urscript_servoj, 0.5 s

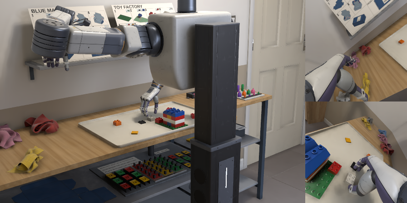R joints 56 38 -79 70 107 -58 -79, 544 -169 49, 0 1 -100, -7 100 1, 51, tips 15 14 125, 24 80 126, 6 80 125, -10 41 64, -22 39 58. L joints 67 106 -51 137 85 -66 37, 379 380 397, 0 0 -100, -100 0 0, 96, tips 15 12 123, 21 -106 124, 4 -106 125, -13 -107 122, -28 -104 102. Torso joints 785. Base. Camera -1052 956 658, 78 -56 -27, -59 -81 -3
servoj([0.9772, 0.6689, -1.3760, 1.2228, 1.8686, -1.0133, -1.3721]) # right
rq_move(120) # right
set_thumb([0.015, 0.014, 0.125]) # right
set_index([0.024, 0.080, 0.126]) # right
set_middle([0.006, 0.080, 0.125]) # right
set_ring([-0.010, 0.041, 0.064]) # right
set_little([-0.022, 0.039, 0.058]) # right
servoj([1.1658, 1.8553, -0.8860, 2.3894, 1.4880, -1.1561, 0.6490]) # left
rq_move(0) # left
set_thumb([0.015, 0.012, 0.123]) # left
set_index([0.021, -0.106, 0.124]) # left
set_middle([0.004, -0.106, 0.125]) # left
set_ring([-0.013, -0.107, 0.122]) # left
set_little([-0.028, -0.104, 0.102]) # left
set_torso([0.785])
set_base([0.000, 0.000, 0.0000])

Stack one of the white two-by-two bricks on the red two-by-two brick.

servoj([0.9551, 0.6482, -1.3699, 1.1807, 1.8682, -1.0078, -1.4093]) # right
rq_move(148) # right
set_thumb([0.015, 0.019, 0.125]) # right
set_index([0.024, 0.074, 0.126]) # right
set_middle([0.006, 0.075, 0.125]) # right
set_ring([-0.010, 0.040, 0.066]) # right
set_little([-0.021, 0.039, 0.059]) # right
servoj([1.1653, 1.8541, -0.8863, 2.3882, 1.4873, -1.1560, 0.6491]) # left
